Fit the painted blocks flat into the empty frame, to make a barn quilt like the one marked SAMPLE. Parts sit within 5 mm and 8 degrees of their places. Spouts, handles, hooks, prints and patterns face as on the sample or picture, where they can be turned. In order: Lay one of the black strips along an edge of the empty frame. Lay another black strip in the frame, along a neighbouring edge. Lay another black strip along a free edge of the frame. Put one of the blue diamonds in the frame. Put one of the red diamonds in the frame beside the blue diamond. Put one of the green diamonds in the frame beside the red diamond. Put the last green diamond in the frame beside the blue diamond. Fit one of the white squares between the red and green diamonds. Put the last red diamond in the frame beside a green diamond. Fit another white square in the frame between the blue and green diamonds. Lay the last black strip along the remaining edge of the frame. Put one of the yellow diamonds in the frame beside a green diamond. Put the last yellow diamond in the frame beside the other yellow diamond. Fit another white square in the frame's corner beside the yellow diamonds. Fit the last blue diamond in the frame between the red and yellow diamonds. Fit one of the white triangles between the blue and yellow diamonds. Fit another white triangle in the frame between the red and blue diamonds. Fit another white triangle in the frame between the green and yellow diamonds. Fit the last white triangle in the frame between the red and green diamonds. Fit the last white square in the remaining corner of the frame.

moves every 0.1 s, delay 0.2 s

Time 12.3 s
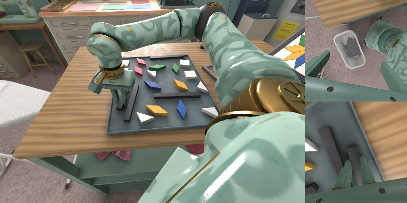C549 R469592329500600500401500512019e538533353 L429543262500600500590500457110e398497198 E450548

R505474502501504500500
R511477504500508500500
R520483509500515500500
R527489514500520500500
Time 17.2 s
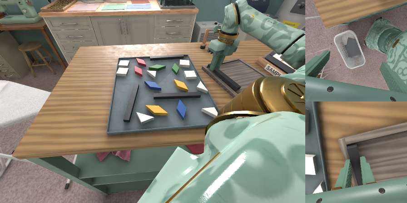C549 R570589380500600500594500535019e604547317 L429543262500600500590500457110e398497198 E450548

R498502500
R497501501
hold
R499501500500499500500
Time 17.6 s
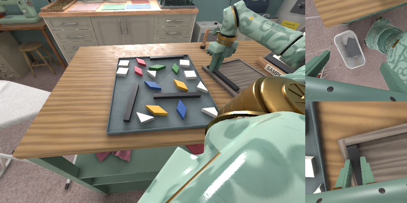C549 R569591380500600500594500535019e604547317 L429543262500600500590500457110e398497198 E450548

hold
R500501499
hold
R500501499500500500500
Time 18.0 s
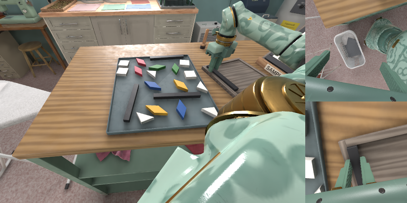C549 R569591381500600500593500536019e604547318 L429543262500600500590500457110e398497198 E450548

hold
hold
R500499500 L499500500e497505501
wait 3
L500499500501500500500
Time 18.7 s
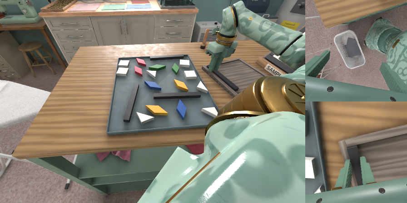C549 R569591381500600500593500536019e604547318 L429543262500600500590500457110e397498198 E450548

hold
hold
hold
R500500500500500500510
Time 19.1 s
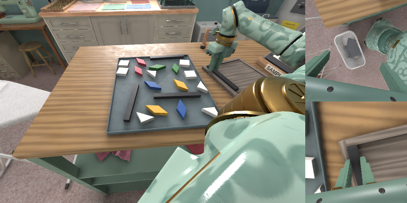C549 R569591381500600500593500536019e604547318 L429543263500600501590500457110e397498198 E450548

R500500500500500500506
hold
R501499499
R501497499
R500491499
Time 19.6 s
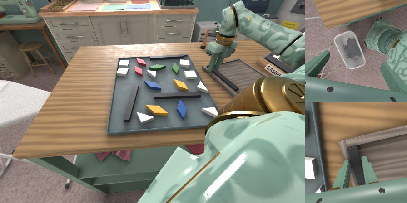C549 R569591381500600500593500536025e604547318 L429543263500600501590500457110e397498198 E450548

R497485499
R491482497500501500500
R483482493500502500509
R469487488500505500500
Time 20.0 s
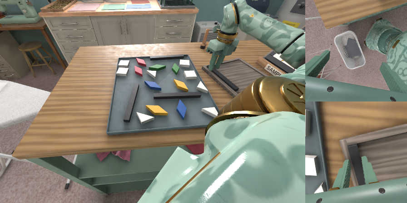C549 R569588380500600500593500536025e604546318 L429543263500600501590500457110e397498198 E450548

R457492483500507500500e491503513
R449496480500508500500
R446498479500508500500
R446499479500508500500
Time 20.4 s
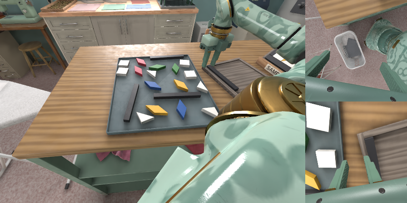C549 R557582376500600500596500530034e602545321 L429543263500600501590500457110e397498198 E450548

R446500479500508501500
R445500479500508501500
R445500479500508501500
R445499479500508500500
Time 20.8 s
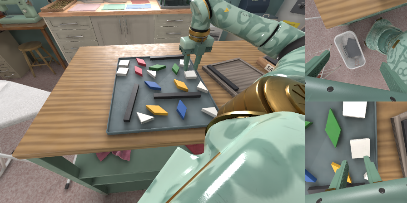C549 R535582367501600501598499518034e595544329 L429543263500600501590500457110e397498198 E450548

R445499478499508501500
R445500478499508501500
R446501479500508501500e457484524
R446503479500508501500
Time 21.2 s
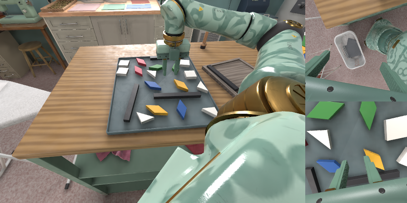C549 R513582358501600500600499507034e581539340 L429543263500600501590500457110e397498198 E450548

R448504480500508501500
R455506483500507501500
R465506487500506501500
R479505492
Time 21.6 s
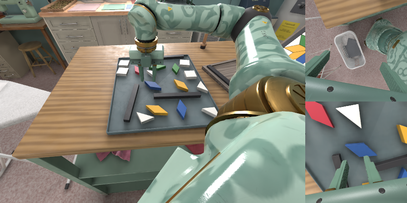C549 R493583351501600500600499497034e563533349 L429543263500600501590500457110e397498198 E450548

R490503496
R496502498
hold
hold
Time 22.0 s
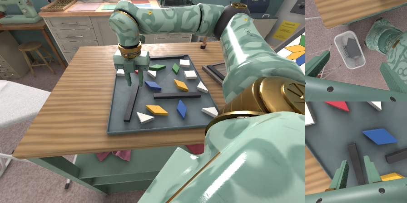C549 R481585346501600500600499490034e553533351 L429543263500600501590500457110e397498198 E450548

hold
R500502499
R500505499
R500509499
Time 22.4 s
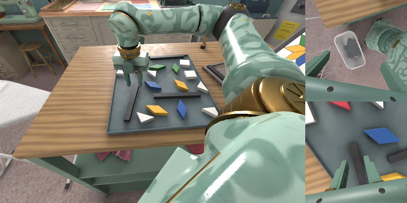C549 R480586346500600500600500490034e552533351 L429543263500600501590500457110e397498198 E450548

R500511499
R500511499
R500509499
R500505499
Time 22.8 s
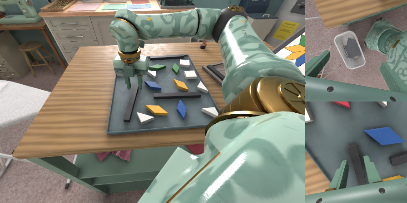C549 R480589345500600500600500490034e552535352 L429543263500600501590500457110e397498198 E450548

R500502500
hold
hold
hold
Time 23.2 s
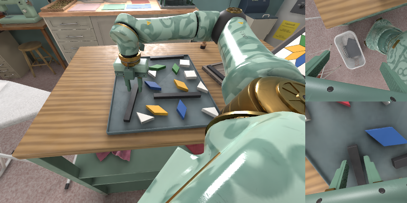C549 R480592345500600500600500490034e552536352 L429543263500600501590500457110e397498198 E450548

R500500500
R500502500
R501503499
R501504499
R500504499
R500504500
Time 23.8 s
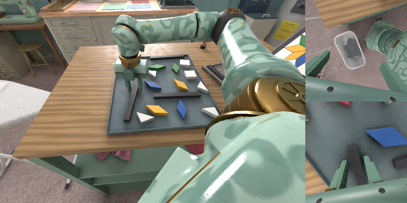C549 R480593345500600500600500490034e552536352 L429543263500600501590500457110e397498198 E450548

R500503500
R500499500
hold
hold
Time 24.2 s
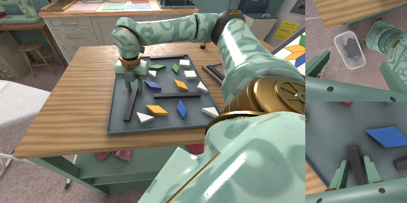C549 R480594345500600500600500490034e552537352 L429543263500600501590500457110e397498198 E450548

hold
hold
hold
R501496500
R501493500
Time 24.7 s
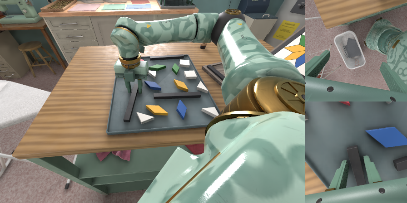C549 R480594345500600500600500490034e552537352 L429543263500600501590500457110e397498198 E450548

R500494499
R500498499500500500482
hold
hold
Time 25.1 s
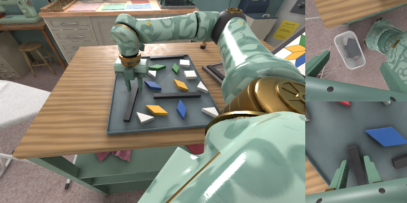C549 R480592345500600500600500490034e552536352 L429543263500600501590500457110e397498198 E450548

hold
hold
R501499500500500500496
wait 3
R500489499
R501478500500501500500
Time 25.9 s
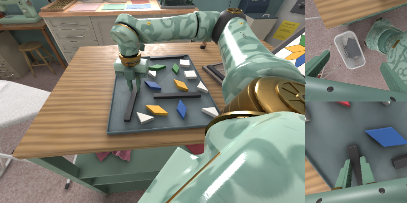C549 R480592345500600500600500490019e552536352 L429543263500600501590500457110e397498198 E450548

R506474502500502500500
R515477506500504500500
R529483512500507500500
R540489517500510500500
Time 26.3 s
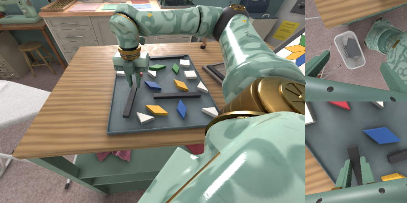C549 R481585346500600500599500489019e553534351 L429543263500600501590500457110e397498198 E450548

R547495520500512500500
R550499521500513499500
R551500521500513499500
R552500522500513499500
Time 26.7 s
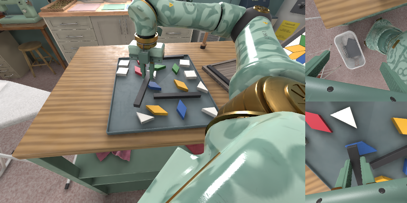C549 R495580352499600500597501476019e568535347 L429543263500600501590500457110e397498198 E450548

R552500522500513499500
R551500522500513499500
R551500522500513499500
R552500522500513499500
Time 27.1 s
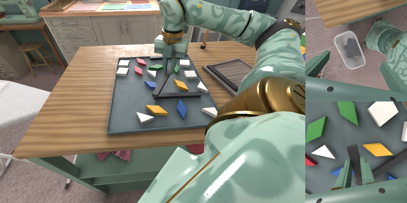C549 R516580361500600500591500459019e584540339 L429543263500600501590500457110e397498198 E450548

R552500522501513499500e522510480
R552500523501513499500e518509482
R551500523500513499500e515506484
R551500522500513499500e511500486
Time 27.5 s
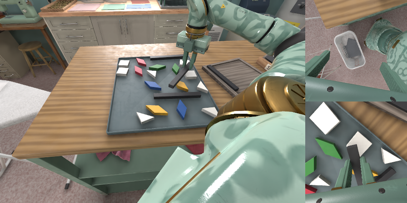C549 R537580371500600500582500443019e594543330 L429543262500600501590500457110e397498198 E450548

R552500522500513499500e509497489
R553500522501513499500e508493490
R552499523501513499500e505492494
R552499523501514499500
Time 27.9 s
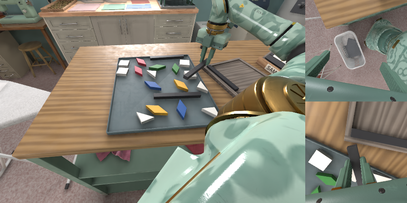C549 R555580379500600500572500430019e600545324 L429543263500600501590500457110e397498198 E450548

R552500523501513499500
R552501522501513499500
R551504522500513499500
R549507521500512499500
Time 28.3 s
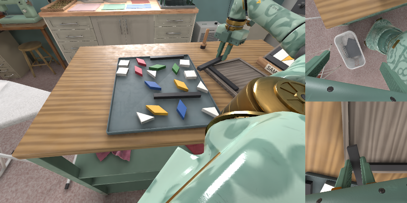C549 R577580388500600500557500418019e601542322 L429543262500600501590500457110e397498198 E450548

R542509518501510499500
R533509514501509499500
R521507509
R512505505501503499500
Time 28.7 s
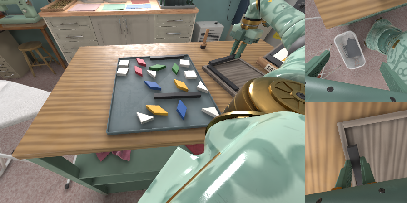C549 R599583398499600499541500409019e597540326 L429543262500600501590500457110e397498198 E450548

R505503503
hold
hold
hold
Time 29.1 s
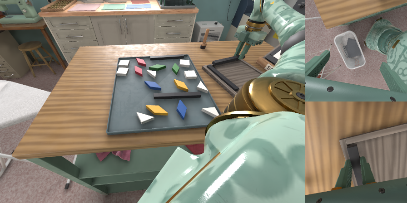C549 R605586401500600500535500406019e595540329 L429543262500600501590500457110e397498198 E450548

R499500499
R499501499499499500500
R499501499
R498502500
R499502500
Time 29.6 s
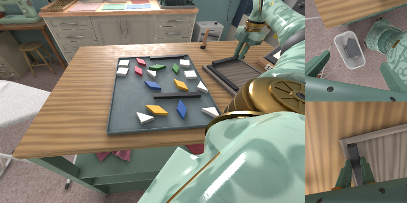C549 R604586401500600500536500407019e595540329 L429543262500600501590500457110e397498198 E450548

R500503500
R500504499
R499505499
R500504500
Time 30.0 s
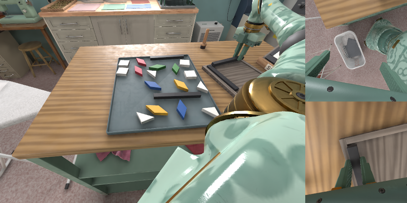C549 R604587401500600500536500407019e595540329 L429543262500600501590500457110e397498198 E450548

R500504500
R500503500
R501502501
hold
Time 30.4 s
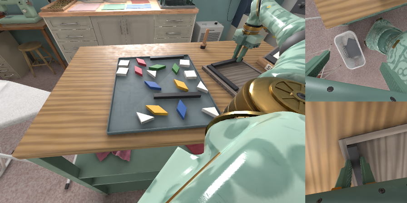C549 R604590401500600499536499407019e595541329 L429543262500600501590500457110e397498198 E450548

R500500501
R500501500
hold
R500501500
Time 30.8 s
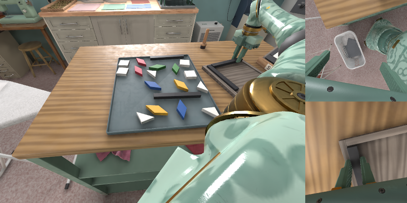C549 R604590401500600499536499407019e594541330 L429543262500600501590500457110e397498198 E450548

hold
R500500500
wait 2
R500500500501500500510
R500500500501500500506
